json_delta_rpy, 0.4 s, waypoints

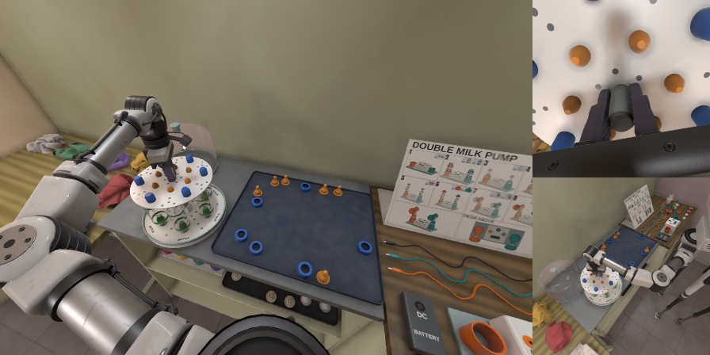R 755 298 200, 0 0 -100, -98 -20 1, 21. Base. Camera 254 -2 627, 75 -2 -66, -3 -100 0

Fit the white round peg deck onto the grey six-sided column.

{"arm": {"position": {"x": 0.0, "y": 0.0, "z": -22.0}, "rotation": {"roll": -0.1, "pitch": 0.0, "yaw": 0.5}, "grip": 0.00}, "base": {"forward": -0.4, "left": 0.1, "turn_left": 0.0}}
